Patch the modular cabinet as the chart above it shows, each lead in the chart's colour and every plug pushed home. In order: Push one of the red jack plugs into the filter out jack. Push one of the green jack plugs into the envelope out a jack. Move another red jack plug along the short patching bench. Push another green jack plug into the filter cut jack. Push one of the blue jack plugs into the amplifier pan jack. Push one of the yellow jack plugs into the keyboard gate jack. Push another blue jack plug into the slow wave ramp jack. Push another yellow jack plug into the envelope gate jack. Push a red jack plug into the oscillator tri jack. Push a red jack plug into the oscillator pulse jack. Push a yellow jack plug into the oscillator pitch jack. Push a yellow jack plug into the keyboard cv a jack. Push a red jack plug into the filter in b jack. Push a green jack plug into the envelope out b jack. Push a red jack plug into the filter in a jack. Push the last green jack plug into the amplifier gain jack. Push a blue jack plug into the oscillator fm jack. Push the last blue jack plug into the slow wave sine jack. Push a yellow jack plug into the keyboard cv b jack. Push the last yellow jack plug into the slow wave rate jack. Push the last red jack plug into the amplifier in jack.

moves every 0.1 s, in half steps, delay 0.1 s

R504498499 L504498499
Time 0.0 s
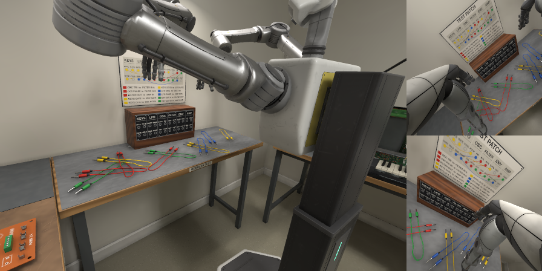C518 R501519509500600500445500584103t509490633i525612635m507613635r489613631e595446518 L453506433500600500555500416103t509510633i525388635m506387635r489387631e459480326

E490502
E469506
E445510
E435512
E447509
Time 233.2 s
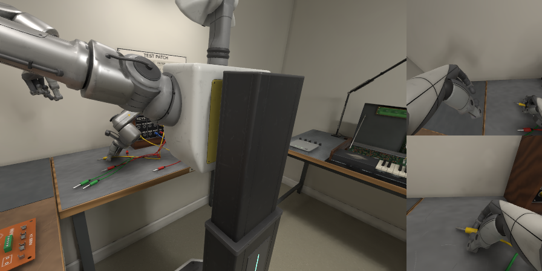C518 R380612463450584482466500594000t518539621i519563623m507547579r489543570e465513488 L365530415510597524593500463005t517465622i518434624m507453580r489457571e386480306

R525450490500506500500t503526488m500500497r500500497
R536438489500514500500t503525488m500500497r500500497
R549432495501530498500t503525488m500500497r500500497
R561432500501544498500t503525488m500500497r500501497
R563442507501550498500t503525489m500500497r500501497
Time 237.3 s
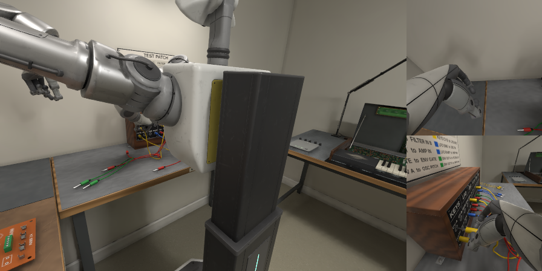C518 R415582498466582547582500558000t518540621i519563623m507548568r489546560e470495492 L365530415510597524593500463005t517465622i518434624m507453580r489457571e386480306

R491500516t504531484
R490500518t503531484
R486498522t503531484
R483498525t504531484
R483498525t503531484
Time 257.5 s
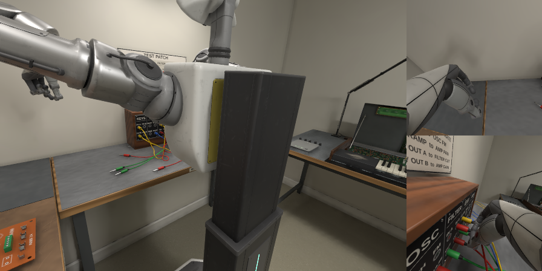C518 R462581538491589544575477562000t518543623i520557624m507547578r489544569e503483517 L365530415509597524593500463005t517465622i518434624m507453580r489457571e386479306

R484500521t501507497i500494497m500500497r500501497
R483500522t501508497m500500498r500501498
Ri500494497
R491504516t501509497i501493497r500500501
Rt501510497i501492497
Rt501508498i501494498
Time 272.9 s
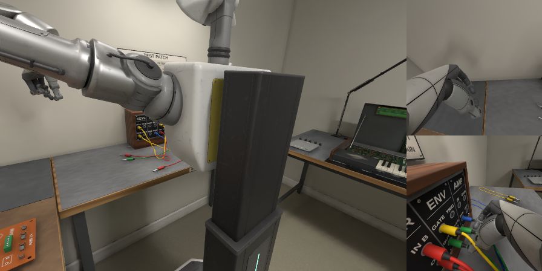C518 R475594548459580544576504564006t517535622i518567624m507547577r489544571e535498531 L365530415510597524593500463005t517465622i518434624m507453580r489457571e386480305

Ri500499500
Rt500501500
Ri500498500
Rt501505500i501495500
Rt501505500i501494500
Rt501505500i501494500
Rt501505500i500494500
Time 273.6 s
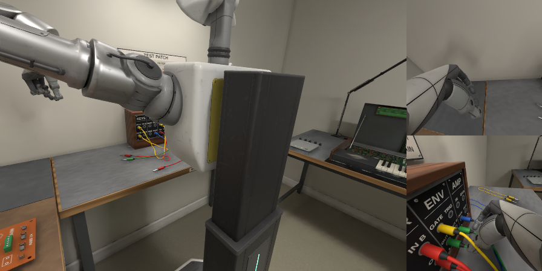C518 R476594548459580544576504564001t518538622i519563624m507546580r489544571e535498531 L365530415510597524593500463005t517465622i518434624m507453580r489457571e386480305

Rt501505500i500494500
Rt500502500i500499499
R498500506t501508497i502491495m500501499r500500499
R492500512t502516493i504484490m500500497r500500497
R488498516t502521490i504479487m500500496
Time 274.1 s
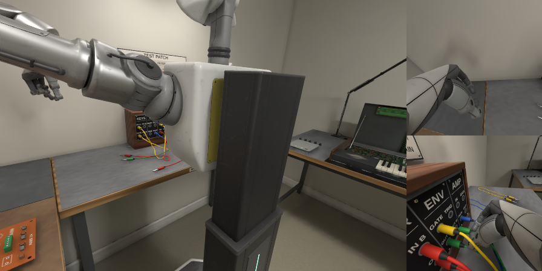C518 R476594548459580544577504564000t518541623i519559624m507547580r489544571e535498531 L365530415510597524593500463005t517465622i518434624m507453580r489457571e386480305

R483498520t502521491r500500497
R480500523t502520491i504480488m500500497r500500497
R483500520t502521491m500500497r500500497
R486498519t502520491m500500497r500500497
R484500521t502521491m500500497r500501497
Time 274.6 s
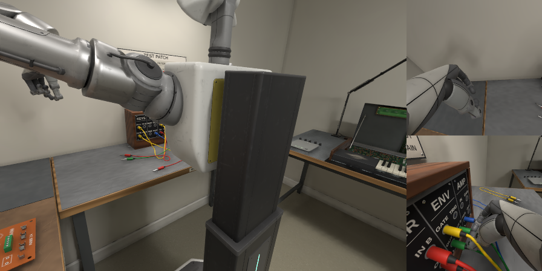C518 R474594550460581543577504564000t518542622i520558624m507547575r489544566e534499531 L365530415510597524593500463005t517465622i518434624m507453580r489457571e386479306

R482500521t502521491m500500497r500501497
Rt502521491m500500497r500501497
Rt502521491m500500497r500501497
Rt502521491m500501497
R486500519t502520491i504481489r500501499
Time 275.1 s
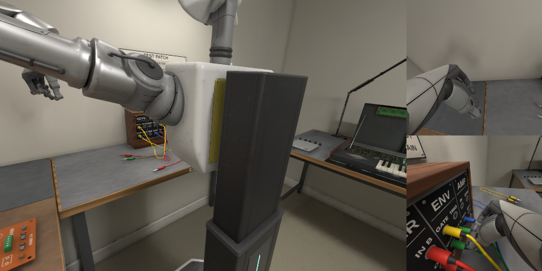C518 R474594550460581543577504564000t518541622i519558623m507547570r489545562e534499531 L365530415509597524593500463005t517465622i518434624m507453580r489457571e386479306

R494500510t502514494i503487493m500500502r500500502
R502500501500500500500t500503498i500499498m500499508r500499506
R503500500t499495500i499507500m500499506
R504498498t499493500i499509500m500500504r500499506
R507490495t499493501i499509501m500500502r500499506
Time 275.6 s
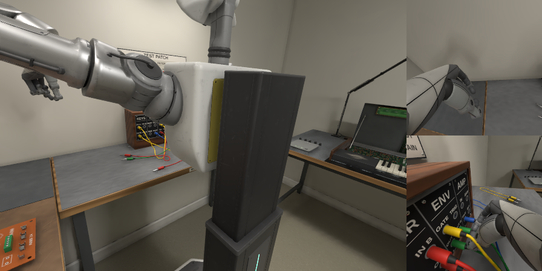C518 R474594551460581543576504564000t518541621i519560623m507546575r489545566e534499531 L364530415510597524593500463005t517465622i518434624m507453580r489457571e386479306

R512484489t499493501m500500502
R521482476t499495501m500500502
R531482468i500499500m500500502
R532474467m500500502
R532462467501500498500t500501500i500498500m500500502
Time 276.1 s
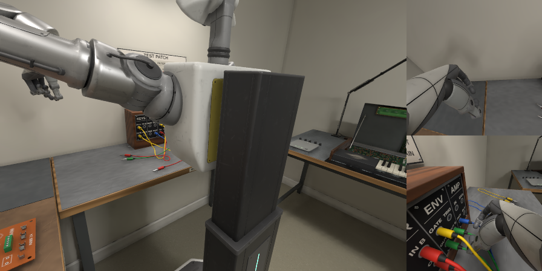C518 R478591546460581543576504564008t517533623i518568624m507547577r489544571e537496531 L365530415510597524593500463005t517465622i518434624m507453580r489457571e386480305

R538454459t500502499m500500502
R545454449503502497500t501503499e515468495
R549458444503502497500t500502500e511470494
R546466447503500497500
R537478458
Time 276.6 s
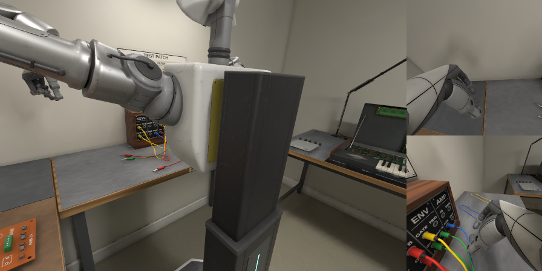C518 R488580535461580545577502564005t517535622i518567624m507546580r489544571e543489529 L365530415510597524593500463005t517465622i518434624m507453580r489457571e386480305

R525488471
R515496486
hold
hold
hold
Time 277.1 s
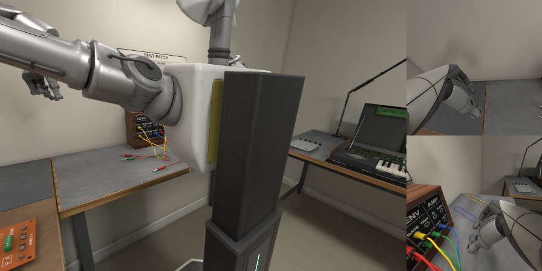C518 R493577528461580545577501564005t517535623i518567624m507546580r489544571e544487529 L365530415510597524593500463005t517465622i518434624m507453580r489457571e386480306

R491490492500498497500
R480482483500496497500
R463480470500494500500
R446482458499490502500
R426484445500484500500
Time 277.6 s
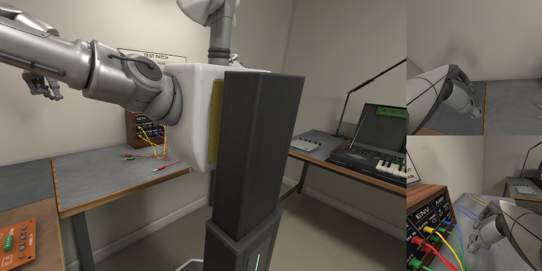C518 R487574524461581544574500567005t517535623i518567624m507546580r489544571e539486529 L365530415509597524593500463005t517465622i518434624m507453580r489457571e386480306

R411484435498478499500e401494480
R405488430498476499500e398494474
R405490430498474499500e406496471
R406492431498470499500e417498467
R406492431497468500500e424496465
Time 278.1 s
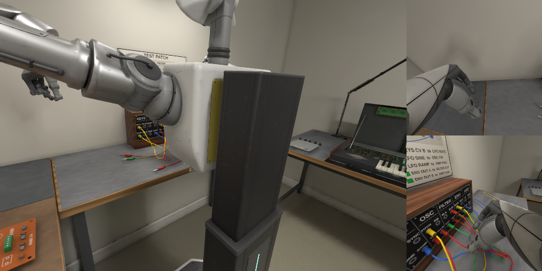C518 R463571507454582535560499580005t517535623i518566624m507546580r489544571e515485523 L365530415510597524593500463005t517465622i518434624m507453580r489457571e386480306

R406492431497468500500
R406492431498468499500
R405496430498468499500
R403496431498468499500
R403496431498468499500
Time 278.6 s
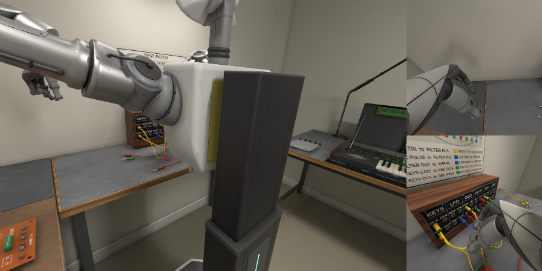C518 R437570488449584520535500594005t517535623i518566624m507546580r489544571e495485513 L365530415510597524593500463005t517465622i518434624m507453580r489457571e386479306

R405498433498470499500
R403500431497472500500
R405500433499474502500
R417500440500478500500
R432502451500484500500
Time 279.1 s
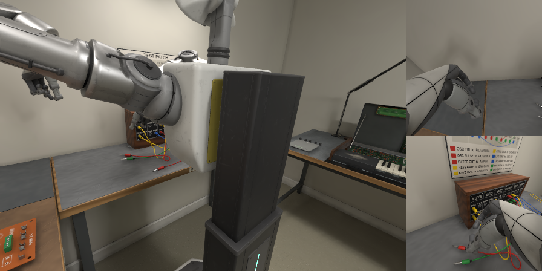C518 R411570470447585506511500599005t517535623i518566624m507546580r489544571e480487501 L365530415509597524593500463005t517465622i518434624m507453580r489457571e386479306

R449504464499490502500
R466506475499494502500
R482506487500496503500
R493504496
R498502499
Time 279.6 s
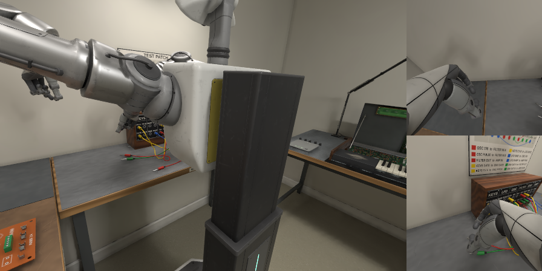C518 R400572462447585502504500600005t517535623i518566624m507546580r489544571e472490493 L365530415510597524593500463005t517465622i518434624m507453580r489457571e386479306

hold
hold
hold
B500496500
B500483500
B500467500
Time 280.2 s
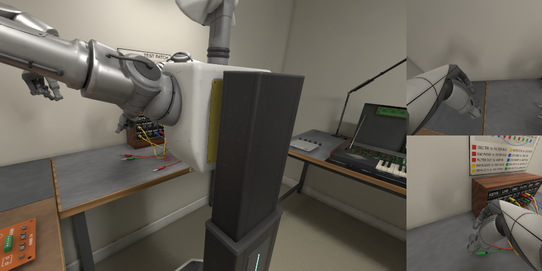C518 R400573463447585503504500600005t517535623i518566624m507546580r489544571e472490493 L365530415510596524593500463005t517465622i518434624m507453580r489457571e387479306

B499455501
B499453500
R509496502 B499460500
B500476500
hold
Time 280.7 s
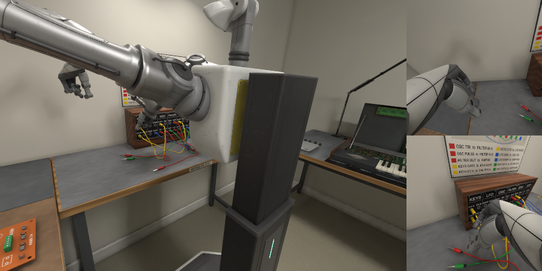C518 R418572478446584502504501600005t517535623i518566624m507546580r489544571e488490506 L384529431509597524593501463005t517465622i518434624m507453580r489457571e402479319

hold
hold
R504498501500500500500
hold
hold
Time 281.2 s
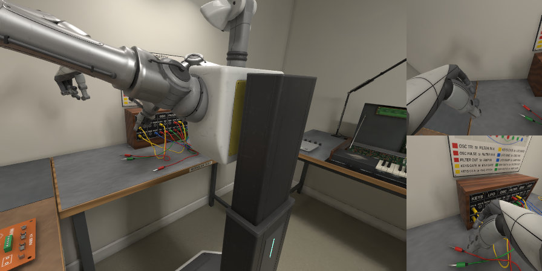C518 R416573476447585502504500600005t517535623i518566624m507546580r489544571e489490507 L381530429510596525593500463005t517465622i518434624m507453580r489457571e404480320

hold
hold
hold
hold
R504514501
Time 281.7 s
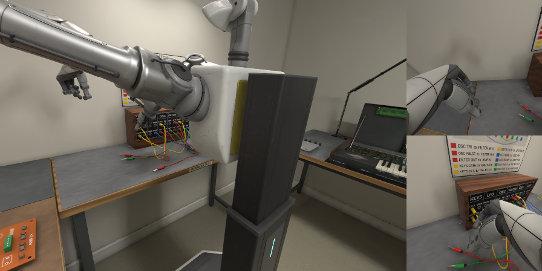C518 R417573476447585502504500600005t517535623i518566624m507546580r489544571e489490507 L382530429510596524593500463005t517465622i518434624m507453580r489457571e404480320

R502532501
R496554502
R492570501
R490580499
R492580501
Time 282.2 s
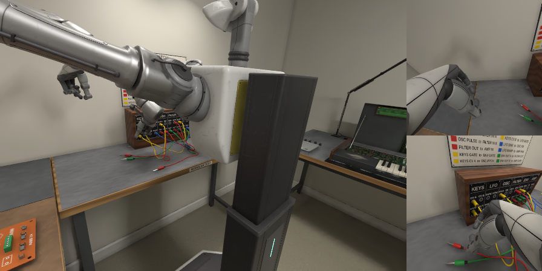C518 R415585477447585502504500600005t517535623i518566624m507546580r489544571e486497506 L382530429510597524593500463005t517465622i518434624m507453580r489457571e404479320

R496566499
R500546500
R502526501
R503514500
hold
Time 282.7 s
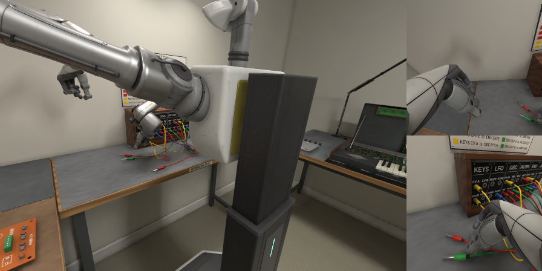C518 R414599477447585502504500600005t517535623i518566624m507546580r489544571e483509504 L382530429509597524593500463005t517465622i518434624m507453580r489457571e404479320

hold
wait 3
R504498501
hold
hold
hold
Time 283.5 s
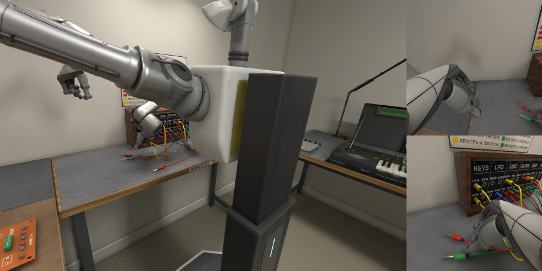C518 R414599477447585502504500600005t517535623i518566624m507546580r489544571e483509504 L382530429510597524593500463005t517465622i518434624m507453580r489457571e404479320

R489502501
R473508503497500500500
R462520504494498500500
R458530506493498502500
R465540507493500502500
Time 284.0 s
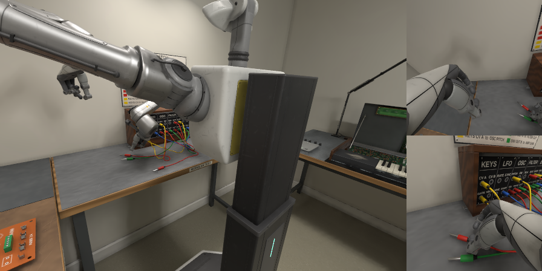C518 R407603477447585500503502600005t517535623i518566624m507546580r489544571e483512502 L382530429510597524593500463005t517465622i518434624m507453580r489457571e404479320

R478544504496500502500
R490536502
R498522499
R503510500
R503506500
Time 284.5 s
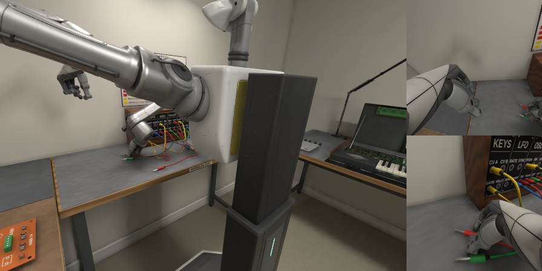C518 R402612478446584497503505600005t517535623i518566624m507546580r489544571e481520500 L382530429510597524593500463005t517465622i518434624m507453580r489457571e404479320

R502502501
R502502504
R503502505506502500500
R503500505510504501500
R503498505508504499500
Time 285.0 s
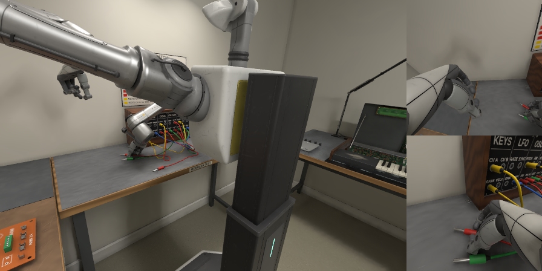C518 R403613479447585500504503600005t517535623i518566624m507546580r489544571e481521499 L382530429510597524593500463005t517465622i518434624m507453580r489457571e404479320

R502498504503504500500
hold
Rt500501499
R504498501
hold
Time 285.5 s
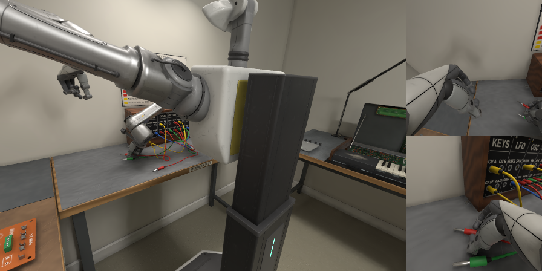C518 R402613480447585503506500600005t517535622i518566624m507546580r489544571e480521498 L382530429510597524593500463005t517465622i518434624m507453580r489457571e404479320

hold
hold
R502500501500484500500i500498500
R502500501500470500500t500504501i500495500
R504498501500474500500
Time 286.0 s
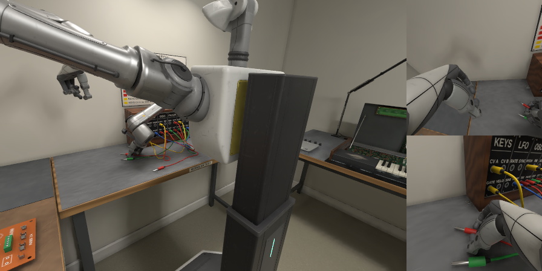C518 R402613480447585499499500600004t517536622i518565623m507546580r489544571e481521499 L382530429510597524593500463005t517465622i518434624m507453580r489457571e404479320

Rt500499500i501495500
R503496500t501509496i502491495m500501499r500500499
R501490498t502519491i504481489m500500497r500500497
R504476498t503523490i504481488m500500496
R508462497t501516494i502487493r500500497
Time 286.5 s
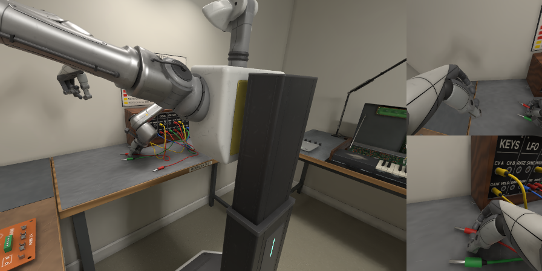C518 R402612480447585495491500600000t518538621i519561623m507547578r489544570e482518502 L382530429510597524593500463005t517465622i518434624m507453580r489457571e404479320

R515442495t501512496i502489495m500500497r500500497
R522428493t501512496m500500497r500500497
R532410494t501514495i502488494m500500497r500500497
R541402496t501517494i503485492m500500497r500501497
R554400499503508500500t502519492i504482490m500500497r500501497
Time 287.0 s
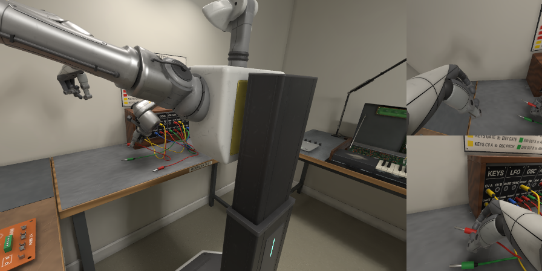C518 R408594478447585495491500600000t518539622i519562623m507547573r489544565e485506505 L382530429510597524593500463005t517465622i518434624m507453580r489457571e404479320

R564404503506518500500t502522491i504480488m500500497r500501497
R571410507506526500500t503524489i505478486m500501497r500501497
R576418511507532498500t503526487i506475484
R582426516508538497500t503526487r500501499
R588432521511542496500t503527486i506474483m500501499r500501499
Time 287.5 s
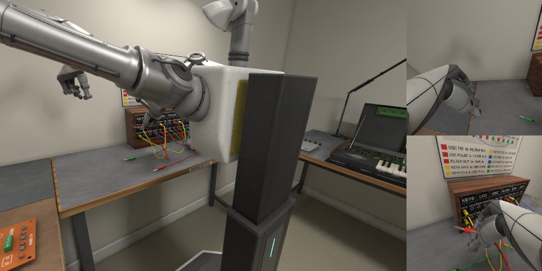C518 R425571480447584510511496599000t518539622i519562623m507548569r489545561e490488508 L382530429510597524593500463005t517465622i518434624m507453580r489457571e404479320

R593442528511544496500t503527486e509440481
R594452535510546495500t503528486e509420465
R595462541511546494500t503528487e510414455
R595474549509546492500t503528487e513424461
R589490562508546491500t503528486e518456486
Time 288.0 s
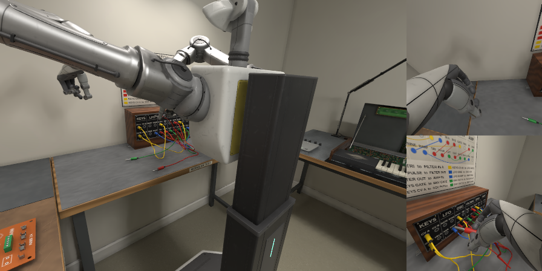C518 R449559490459584535547486587000t518539622i519561623m507548568r489546560e493471503 L382530429510597524593500463005t517465622i518434624m507453580r489457571e404479320

R580506573507544492500t503527486e516476500
R563526582507538492500t503527486e510504516
R545542588505532494500t503527486e505530531
R521558588504524495500t503527486
R500566582503516497500t503527486
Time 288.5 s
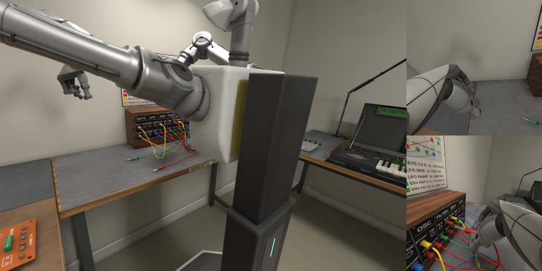C518 R465565510477583550572479567000t518539622i519561623m507548568r489546560e497466504 L382530429510597524593500463005t517465622i518434624m507453580r489457571e404479320

R485562569t503527486
R479552554t503527486
R480540538t503527486e494546519
R483528525t503527486e497538516
R491516516t503527486
